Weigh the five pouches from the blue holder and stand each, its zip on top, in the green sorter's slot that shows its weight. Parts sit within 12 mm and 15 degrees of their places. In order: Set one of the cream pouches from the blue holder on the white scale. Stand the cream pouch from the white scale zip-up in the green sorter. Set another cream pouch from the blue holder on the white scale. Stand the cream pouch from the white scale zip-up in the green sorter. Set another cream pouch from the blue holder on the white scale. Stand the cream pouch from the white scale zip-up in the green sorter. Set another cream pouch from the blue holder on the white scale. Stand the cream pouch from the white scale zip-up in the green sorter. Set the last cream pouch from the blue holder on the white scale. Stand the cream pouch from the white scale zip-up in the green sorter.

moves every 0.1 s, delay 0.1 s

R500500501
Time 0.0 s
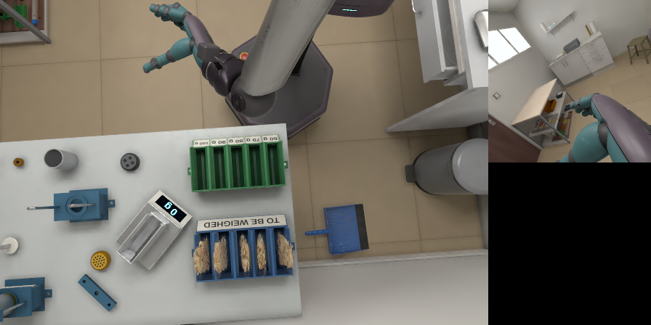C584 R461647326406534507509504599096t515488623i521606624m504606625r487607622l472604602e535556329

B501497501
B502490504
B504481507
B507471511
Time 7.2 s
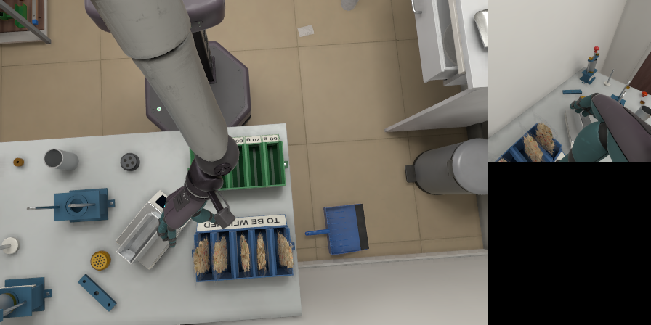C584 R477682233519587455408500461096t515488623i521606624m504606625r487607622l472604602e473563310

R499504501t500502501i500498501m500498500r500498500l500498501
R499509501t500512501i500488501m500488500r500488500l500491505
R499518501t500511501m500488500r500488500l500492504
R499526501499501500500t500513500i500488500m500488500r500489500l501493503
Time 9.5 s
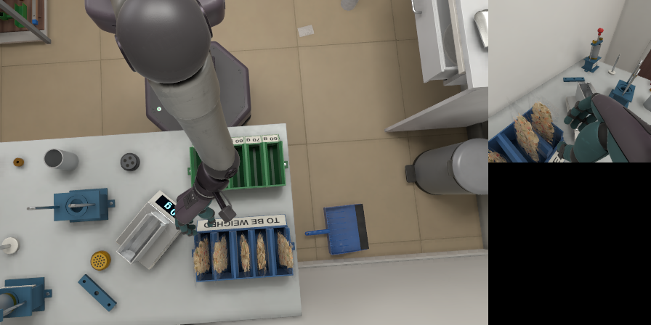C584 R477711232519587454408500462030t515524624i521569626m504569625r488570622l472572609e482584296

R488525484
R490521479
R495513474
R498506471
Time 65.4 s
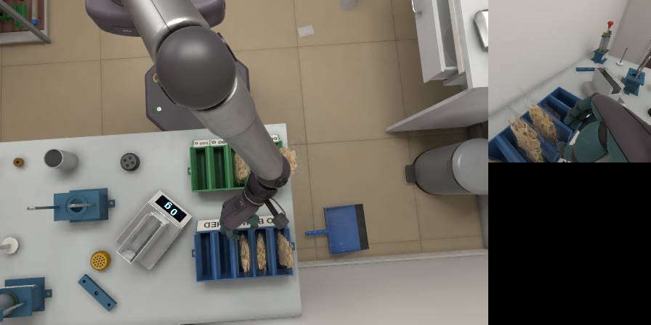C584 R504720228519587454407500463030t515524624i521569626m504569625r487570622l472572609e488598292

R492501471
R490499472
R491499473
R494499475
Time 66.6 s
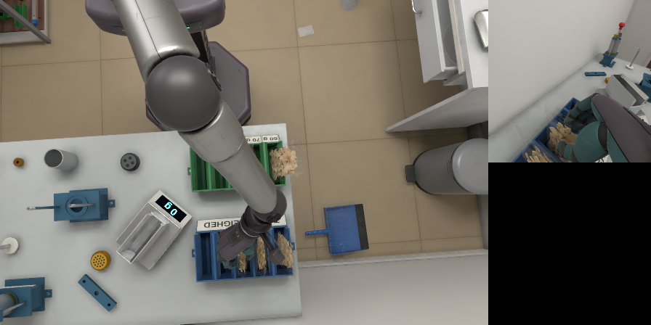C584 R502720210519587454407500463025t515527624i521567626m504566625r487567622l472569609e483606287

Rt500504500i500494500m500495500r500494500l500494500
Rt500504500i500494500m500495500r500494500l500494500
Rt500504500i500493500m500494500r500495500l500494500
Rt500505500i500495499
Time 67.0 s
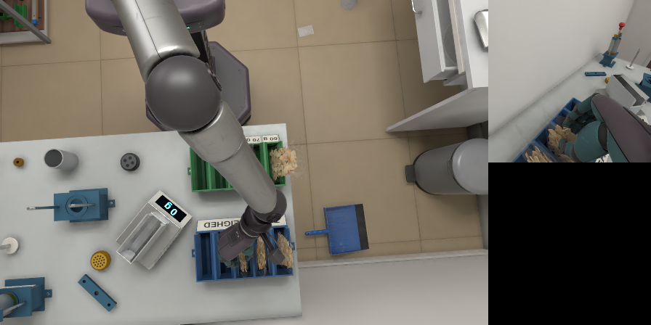C584 R502720210519587454407500463015t515530625i521561626m504560626r487559622l472562609e483606287

Rt500506500l501497500
Rt500507499
Rt501506498i500495499m500497499r500493500l500493500
Rt501507498i500493499m500496499r500492500l500493500
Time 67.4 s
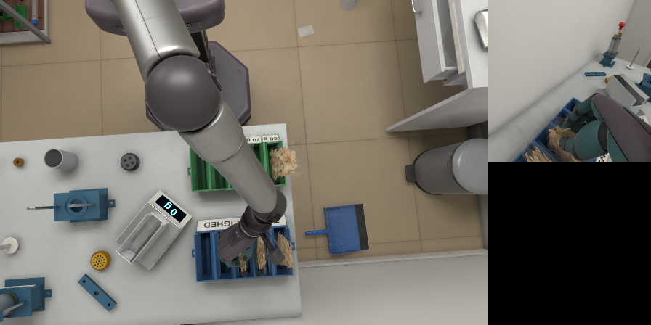C584 R502720210519587454407500463009t515534625i521558626m504557626r487557622l473558610e483606287

Rt501506498
hold
R499497501t501506498i500495498r501498499l500498500
R499496501
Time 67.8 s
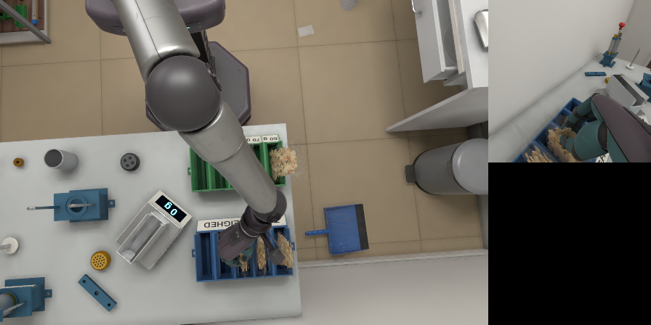C584 R502720210519587454407500463003t515536624i521554626m504554625r487550622l473552610e483606287

R499492501
R499489501
R499481501
R499472501
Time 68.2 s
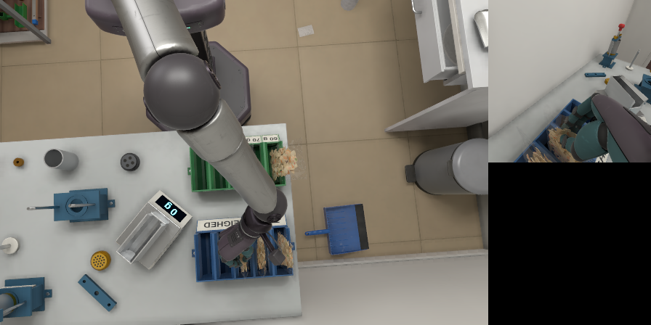C584 R502718210519587454407500463002t515536624i521553625m504554625r488550622l472550610e483605287

R500460501m500499499
R500452501e493466510
R500452501
R500456501m500499500
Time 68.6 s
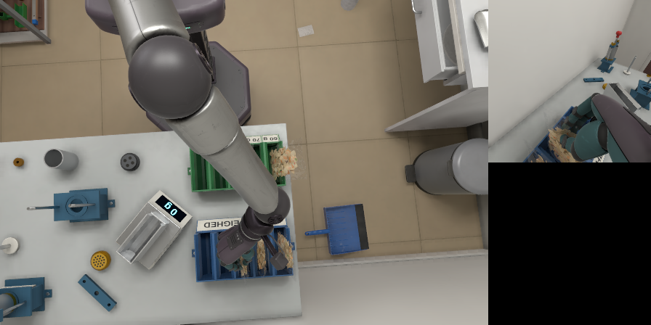C584 R502706210519587454407500463002t515536624i521553625m504554624r488550622l472550610e481597289

R500466501
R499476501
R499486501
hold
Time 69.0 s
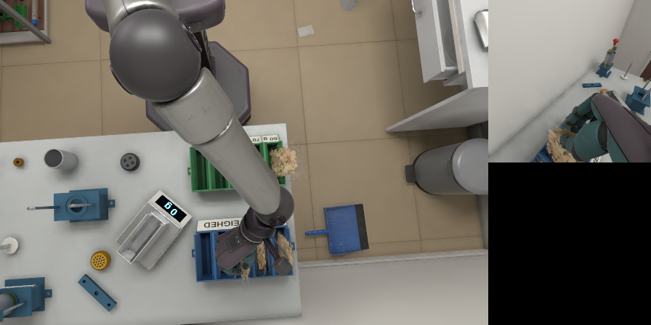C584 R502697210519587454407500463002t515536624i521553625m504554625r488550622l472550610e478588292

hold
hold
hold
R495493502500501500500
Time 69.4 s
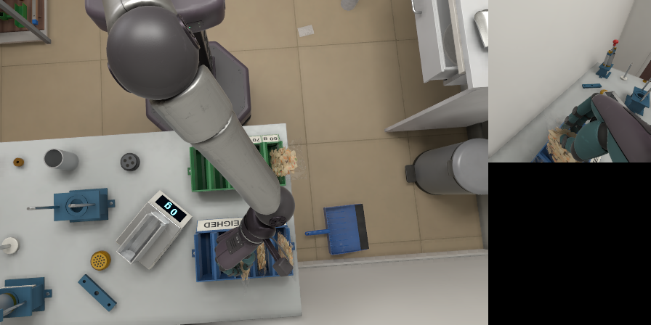C584 R502695210519587454407500463002t515536624i521553625m504553625r488550622l472550610e478587292

R491486503500502500500
R482475505500504500500
R474467507500506500500
R463464509500509500500
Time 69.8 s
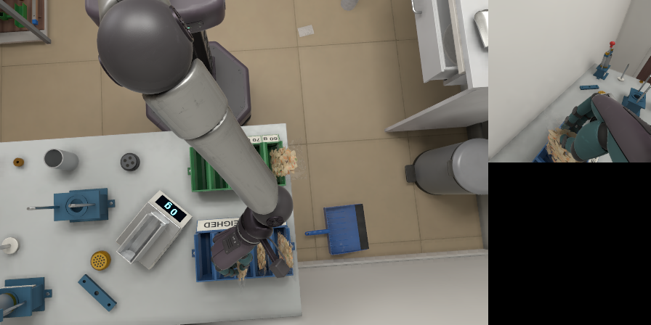C584 R500692211518587453407500464002t515536624i521553625m504553625r488550622l472550610e477585293

R453468512500512500500
R442478515500515500500
R435487516500517500500
R429494517500518500500
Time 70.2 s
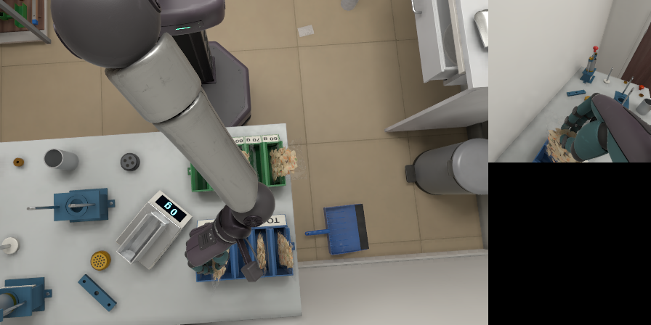C584 R485682214511587451403500477002t515536624i521553625m504553625r488550622l472550610e470576297

R427498518500519500500e480488505
R426499518500519500500
R426499519500519500500
R427499518500519500500
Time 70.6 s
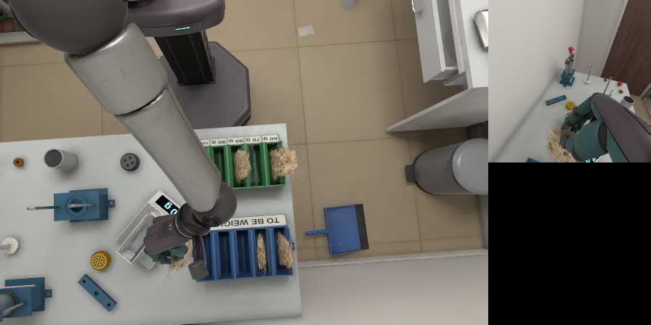C584 R462681219501587450400500497002t515536624i521553625m504553625r488550622l472550610e463571298

R430499518500518500500
R437500516500517500500
R445501514500514500500
R456503511500512500500
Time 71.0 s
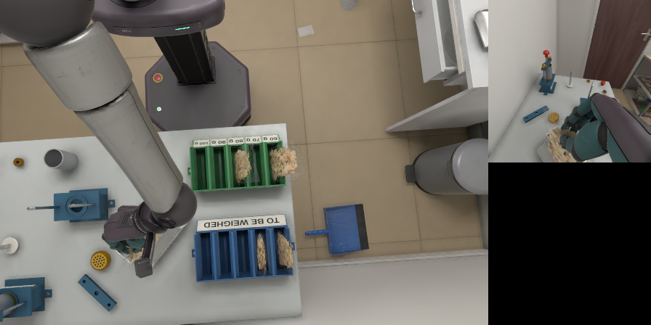C584 R440681224492587451401500517002t515536624i521553625m504553625r488550622l472550610e456569299

R465505509500509500500
R476506506500506500500
R485505505500504500500
hold
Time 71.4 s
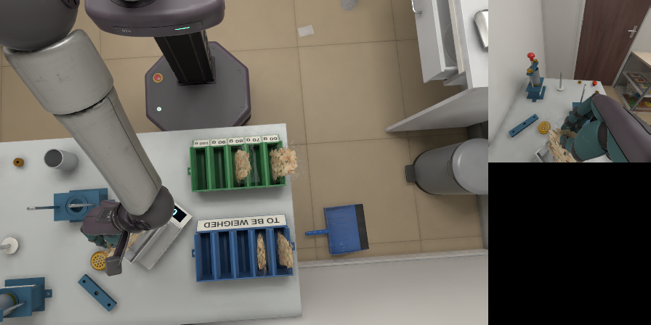C584 R429683226487587452403500526002t515536624i521553625m504553625r488550622l472550610e452569298

hold
hold
R499499501
hold
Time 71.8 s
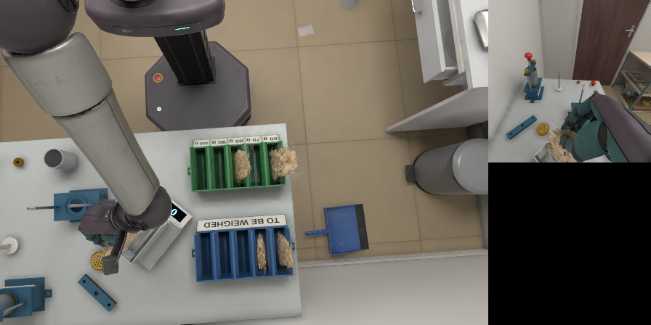C584 R428683227486587452404500527002t515536624i521553625m504553625r488550622l472550610e451570298

hold
R499501501
R500504501500499500500
R500511501
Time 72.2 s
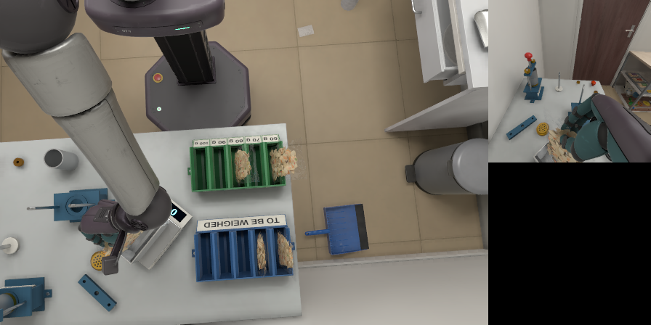C584 R428684227486587452404500527002t515536624i521553625m504553625r488550622l472550610e451570298

R500516501500498500500
R499519500
R498519499
R497518498500500500500
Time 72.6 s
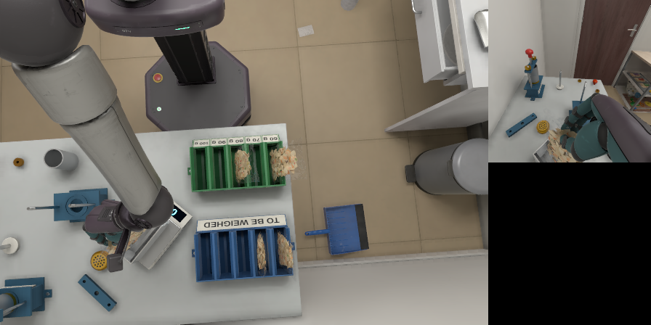C584 R428689227487587452403500526002t515536624i521553625m504553625r488550622l472550610e452572296

R496517498
R496516498
R497517499
R497519499
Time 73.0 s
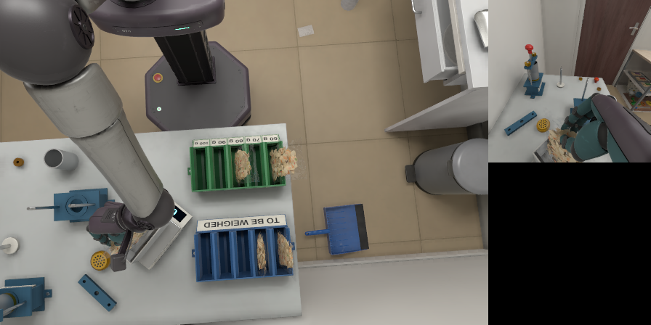C584 R427694226487587452403500526002t515536624i521553625m504553625r488550622l472550610e452577293

R498523499
R499527500e507521487
R500530501
R500527502
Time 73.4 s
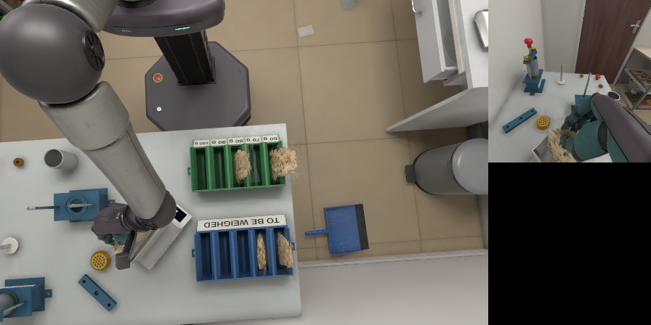C584 R427702225487587452403500526002t515536624i521553625m504553625r488550622l472550610e453582289

R499523502t500505499i499498500r500499500
R498515502t500497500i500507501m500508501r499509502l497509502
R498508503t500481502i500523502m500523502r499523502l498524503
R497501503t500470501i500529501m500533501r499533500l500535500
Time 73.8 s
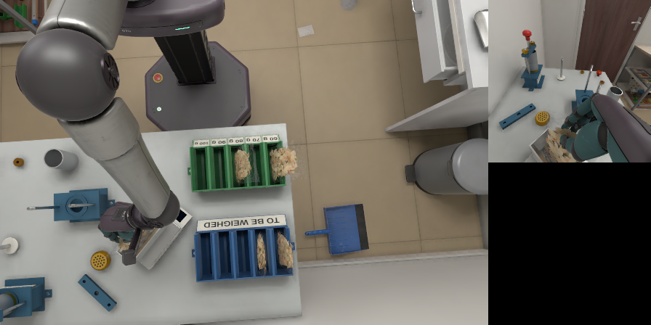C584 R427709225487587452403500526008t515534624i521557626m504558625r487555623l470556611e455588286

R497499504500501500500t500473500i500525500r501530498l502528497
R496498504501502500500i500516499m500514499
R496497504t500494499i500508499m500505499l502508497
R497497504501503499500
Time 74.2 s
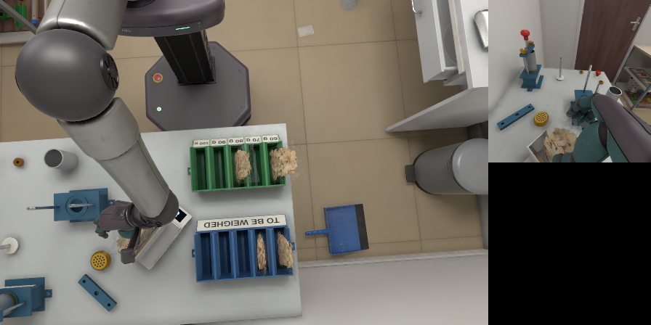C584 R426709226486587453404500527067t515505625i521587626m504588626r488589622l472586610e454588286

R497496504501503499500i500501499
R497496504501504499500l499504499
R497496504502504500500
R497496504502504500500
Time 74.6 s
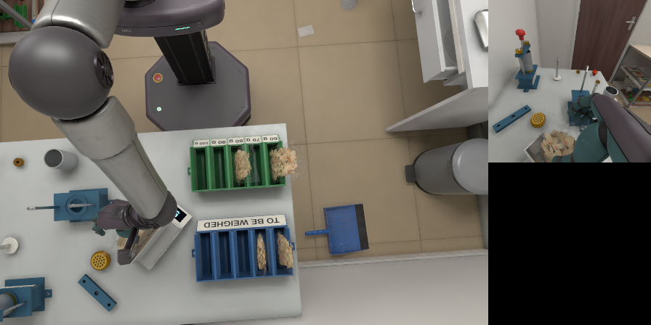C584 R425708227486587454405500530070t515504624i521589625m504589625r488590622l473589609e453587286

R497496504501504500500
R497496504501503499500
hold
R498498503
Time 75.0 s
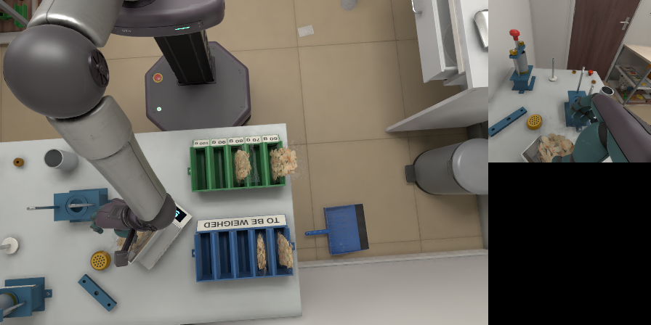C584 R424707228484588456406500534070t515504624i521589625m504589625r488590622l472591608e452587286

hold
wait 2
R501500499t500507500i500493500m500494500r500494500l500495501
R504500497t500513500i500487500m500488500r500488500l500488501
R506501495t500512500i500487500m500488500r500488500l500488500
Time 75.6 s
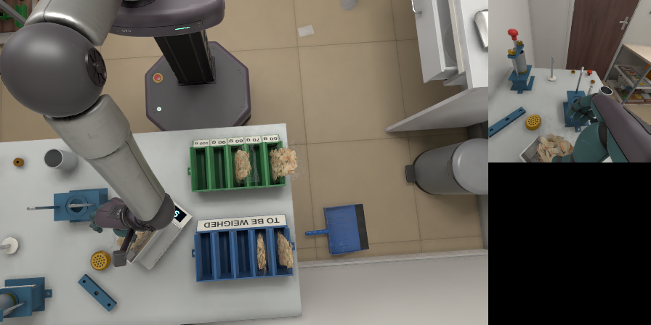C584 R424707228484589456406500534067t515505624i521587625m504588625r488588622l472590609e452586286

R507502494t500511500i500488500m500488500r500488500l500490499
R507504493t500510500i500495500m500490500r500493500l500491500
R507505493t500508500i500495500m500495500r500495500l500495500
R506505492t500503500i500496500m500496500r500496500l500496500
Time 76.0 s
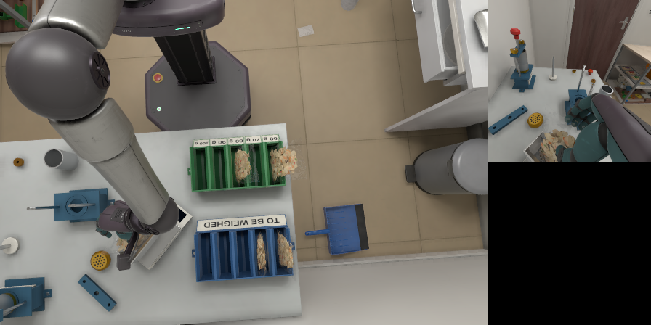C584 R426707227484589456406500534039t515519624i521573625m504574626r488574622l473576609e452588286

R506506493t500499500i500499500m500499500
R506505493t500504499i500498499m500497499
R506504494t500499500i499500500m500499500r500498500l500499500
R504502495t500504500i500498500m500499500r500494500l500495500
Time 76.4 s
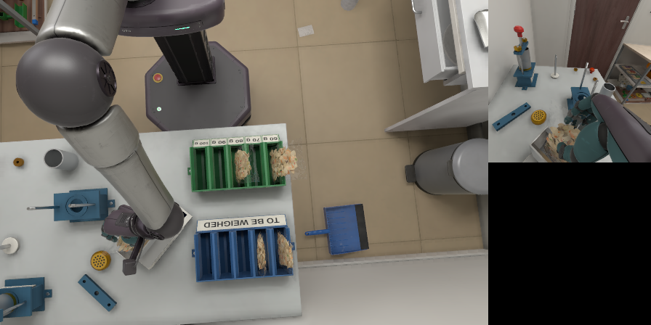C584 R428710224484589457406500534030t515524624i521569625m504569625r488569622l472571609e453591284

Rt500505499i500497500m500499500l500495500
Rm500498500l500495500
Rt500503500i500496500m500495500r500494500l500495500
Rm500495500l500495500
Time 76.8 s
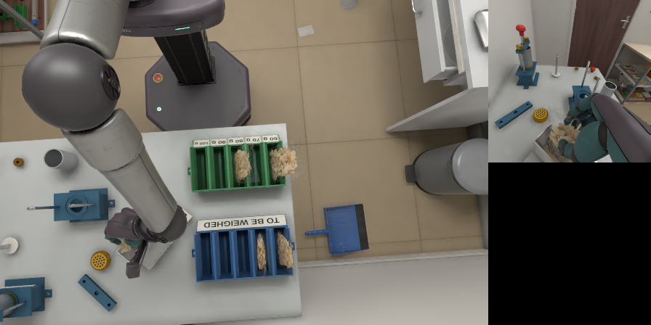C584 R429710222484589456406500534022t515529623i521566625m504567625r488564622l472566609e454592284

Rt500501501i500497500m500495500r500495500l500495500
Rt500503501i500496501m500495500
Rt500504500i500496500m500495500
Rt500505500i500495500m500496500
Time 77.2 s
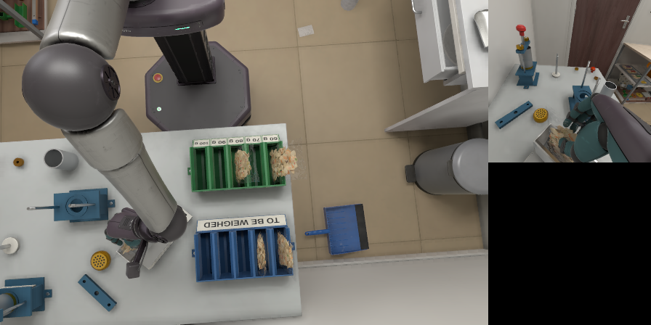C584 R429710222484589456406500534016t515531624i521563625m504561625r488558622l472560609e454592284

Rt500502500i500498500m500499500r500497500l500497500
Rt500505498i500497499m500499499r500496500l500496500
R500499501t500507498i500496499m500498499r500495500l500495500
Ri500496499
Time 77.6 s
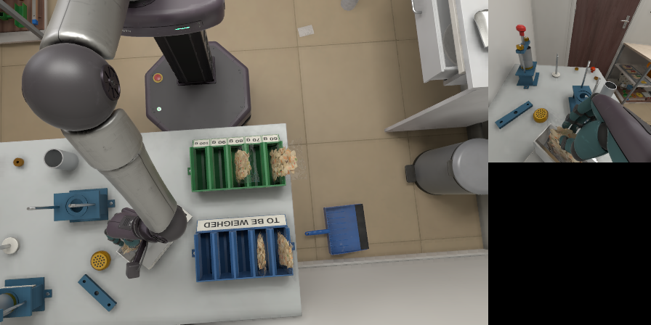C584 R429710222484589456406500534008t515535624i521559625m504557625r488555622l472557609e454592284

hold
R499497501
R499496501m500499500
R499493501i500498499
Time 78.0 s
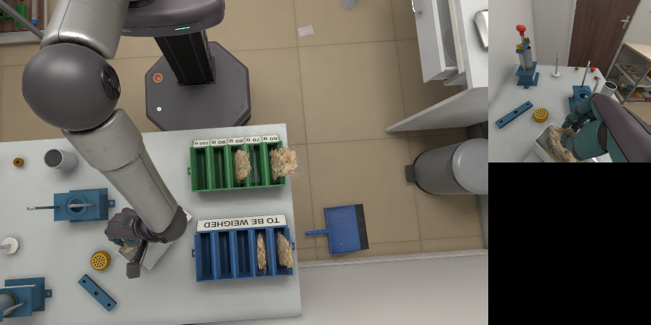C584 R430710222484589456406500534003t515538623i521556625m504556625r488553622l472554609e454592284

R500489501
R500481502m500499500
R501472502
R501461503
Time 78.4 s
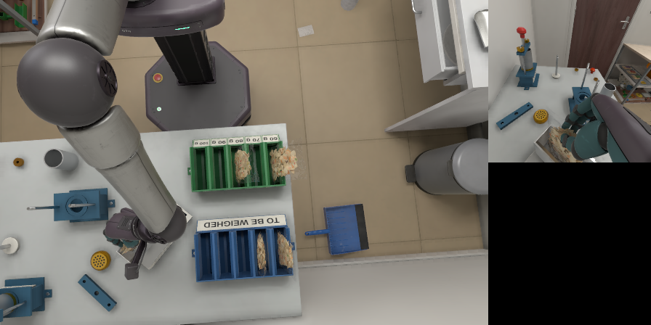C584 R430707222484589456406500534003t515538623i521556625m504555625r488553622l472554609e453590285

R502453503t500504499
R502452503i500498500r500499499
R501456502
R501467502
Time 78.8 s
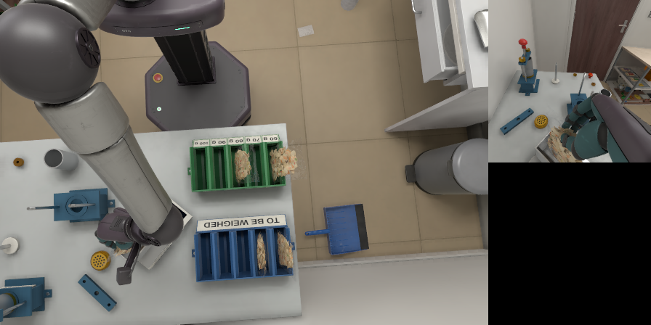C584 R430694223484588456406500534002t515538624i521556625m504555625r488552622l472554609e452580290

R500477502i500497499m500499499r500499500l501499500
R500487501
Rt500505499
R500497501r500499500
